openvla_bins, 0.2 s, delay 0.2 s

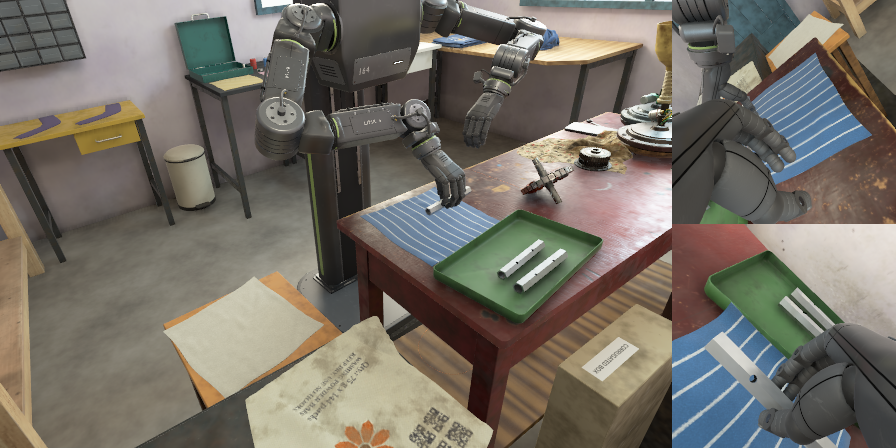R 258 -56 973, 12 83 54, 68 33 -65, 15, tips 13 25 105, 18 52 105, 3 52 105, -11 50 102, -23 48 92. L 354 -213 1089, 7 85 52, 75 -39 54, 26, tips 12 -20 105, 18 -58 105, 3 -59 105, -10 -59 102, -23 -61 92. Base. Camera 1305, -7 -85 -52

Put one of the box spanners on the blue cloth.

118 132 147 128 129 129 1 128 128 128 128 128 128 128 128 128 128 128 128 128 128 128 128 128 128 128 128 128 82 128 128 128 128 128 128 128 128 128 128 128 128 128 128 128 128 128 128
